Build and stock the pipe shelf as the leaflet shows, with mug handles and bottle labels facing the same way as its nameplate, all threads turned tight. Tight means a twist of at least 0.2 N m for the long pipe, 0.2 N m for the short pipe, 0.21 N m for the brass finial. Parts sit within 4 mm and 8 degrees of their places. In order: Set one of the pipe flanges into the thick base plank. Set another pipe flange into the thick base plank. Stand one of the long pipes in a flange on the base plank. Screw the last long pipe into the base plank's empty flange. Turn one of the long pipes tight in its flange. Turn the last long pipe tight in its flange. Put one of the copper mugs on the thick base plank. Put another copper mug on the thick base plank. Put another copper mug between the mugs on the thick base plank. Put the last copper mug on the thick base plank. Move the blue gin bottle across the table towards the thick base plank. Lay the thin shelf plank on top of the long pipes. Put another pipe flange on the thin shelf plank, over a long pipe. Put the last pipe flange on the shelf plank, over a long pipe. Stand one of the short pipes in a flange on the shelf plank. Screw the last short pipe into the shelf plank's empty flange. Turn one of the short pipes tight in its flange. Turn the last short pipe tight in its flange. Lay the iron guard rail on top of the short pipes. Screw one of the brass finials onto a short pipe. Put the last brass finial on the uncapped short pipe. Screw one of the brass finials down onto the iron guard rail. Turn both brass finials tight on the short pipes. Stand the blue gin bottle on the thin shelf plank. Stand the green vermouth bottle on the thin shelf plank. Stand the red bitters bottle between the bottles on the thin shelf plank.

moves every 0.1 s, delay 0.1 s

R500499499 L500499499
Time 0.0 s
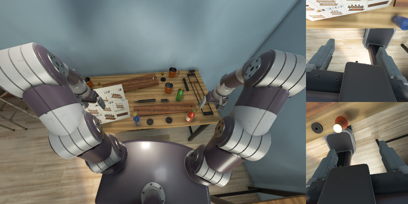C557 R583654343500600500600500490094e564545301 L410646339500600500600500491094e435540297

L503501498
L508503498500501500500
L516507497500503500500
L526511497500504500500
L535516502501506500500
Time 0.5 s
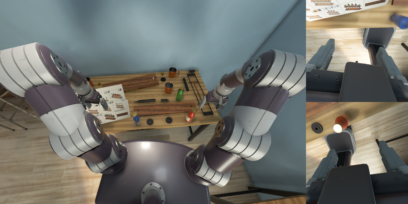C557 R583654343500600500600500490094e564545301 L415648338500600499599500488094e437540297

L541521510501507500497
L543524517500508499500
L543524522500508499500
L543525522501508499500
L544524520501508499500
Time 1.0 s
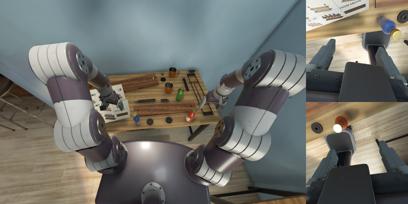C557 R583654343500600500600500490094e564545301 L436660346499600499597500475091e443544307

L546524517501508499500
L547524515501508499496
L548523512501508499500
L549523509501508499500
L550523505501508498500
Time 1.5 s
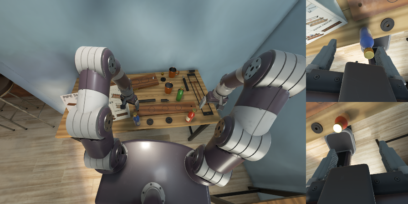C557 R583654343500600500600500490094e563545300 L460673354499600499592501461087e455554320

L550523502501508498500
L550522499501507499500
L550521497500507499496
L550521493500508499500
L550521490500508499495
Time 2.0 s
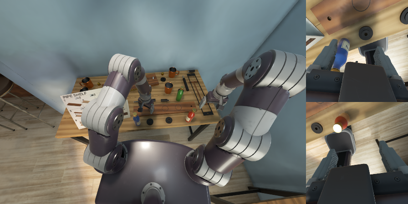C557 R583654343500600500600500490094e563545300 L486685355499600499586501449083e473564326

L550520489501507498500
L550520488501507498500
L549518490500507499500
L551518494500506499500
L548516497500505499500
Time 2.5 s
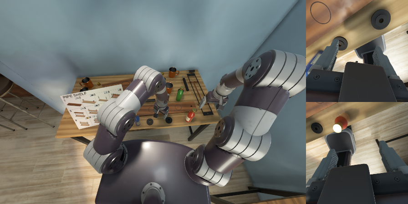C557 R583654343500600500600500490094e563545300 L512696350499600500579501438078e491575324

L541513499500504499500
L530509500500503498500
L520506501
L510503500
hold
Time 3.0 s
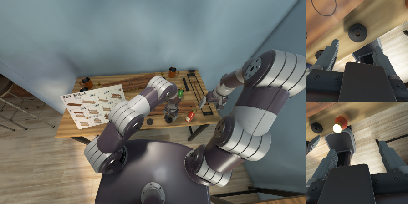C557 R582654343500600500600500490094e563545300 L528702350500600500575500434078e501586322

hold
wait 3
L499498500
hold
L499498499
hold
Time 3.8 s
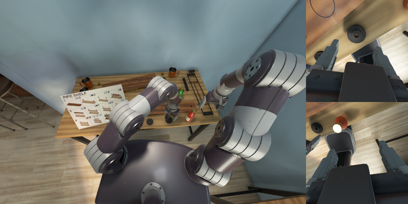C557 R582654343500600500600500490094e563545300 L529701350500600500575500434078e502586322

hold
L499500499
L499504499
L498509499500501500500
L498517500
L498525500
